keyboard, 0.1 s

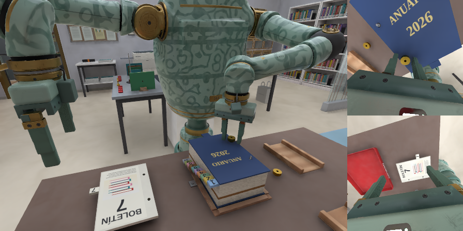R -221 173 289, 0 100 1, -28 -1 96, 110. L 181 297 491, 0 100 -1, -85 1 53, 38. Base. Camera 403, -1 40 92, 100 3 0

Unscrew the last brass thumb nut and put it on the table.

L> e12
